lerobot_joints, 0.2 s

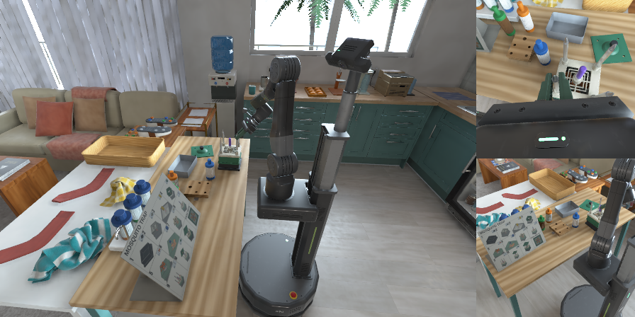R joints 67 17 105 54 64 70, 309 -272 240, 70 20 -68, 27 -96 0, 11. Torso joints 514. Base. Camera 203 939 876, 7 -84 -55, -100 -8 0
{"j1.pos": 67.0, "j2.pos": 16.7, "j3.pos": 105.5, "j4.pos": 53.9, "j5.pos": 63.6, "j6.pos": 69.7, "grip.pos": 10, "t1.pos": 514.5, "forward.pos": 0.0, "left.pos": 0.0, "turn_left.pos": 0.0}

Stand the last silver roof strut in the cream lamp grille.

{"j1.pos": 67.4, "j2.pos": 17.6, "j3.pos": 106.3, "j4.pos": 55.1, "j5.pos": 62.5, "j6.pos": 67.7, "grip.pos": 7, "t1.pos": 514.5, "forward.pos": 0.0, "left.pos": 0.0, "turn_left.pos": 0.0}
